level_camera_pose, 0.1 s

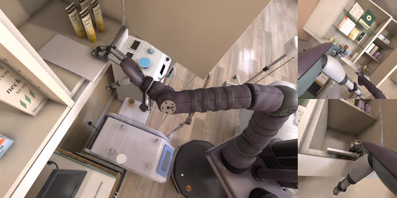R -118 431 299, -92 34 17, -23 -85 47, 114, tips 15 -24 137, 21 110 141, 4 113 140, -12 111 136, -28 109 119. L 443 229 -270, -39 11 92, 90 26 35, 114, tips 15 24 137, 21 -109 141, 4 -109 141, -13 -110 136, -28 -111 118. Camera 1745, 10 90 42, 99 -11 0
R470608325408534517477415547114t500500500i500500500m500500500r500500500l500500500 L611557182461511592590526535114t500500500i500500500m500500500r500500500l500500500

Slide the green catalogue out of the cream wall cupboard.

R471603324408536516476416549111i500499500m499480500r500491502l500501499 L610557182
